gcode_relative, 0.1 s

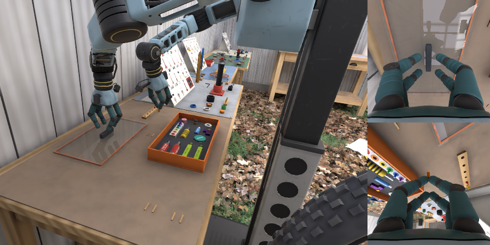R 394 -95 95, -14 -30 -94, 89 -45 1, 0, tips 19 -8 131, 19 8 131, -19 8 131, -19 -5 131. L 522 103 54, 0 0 -100, -100 -5 0, 26, tips 18 21 131, 19 -21 131, -19 -21 131, -19 21 131. Base. Camera 36 707 422, 28 -86 -42, -94 -34 8

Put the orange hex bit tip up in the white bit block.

T1 G91 G1 X-18.2 Y12.9 Z0.1
